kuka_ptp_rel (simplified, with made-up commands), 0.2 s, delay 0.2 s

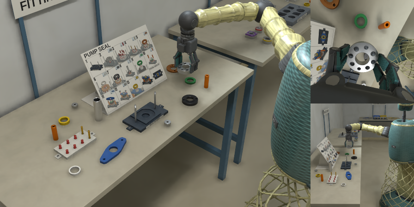R joints 119 90 71 128 96 98 -13, 503 -482 155, 0 0 -100, -79 62 0, 76. Torso joints 618. Base. Camera 632 1157 1112, 1 -81 -58, -100 -1 0

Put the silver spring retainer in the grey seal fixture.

PTP_REL {A1 -0.10, A2 -5.87, A3 -0.18, A4 -2.38, A5 1.74, A6 -1.85, A7 2.92}
GRIP(66.0)
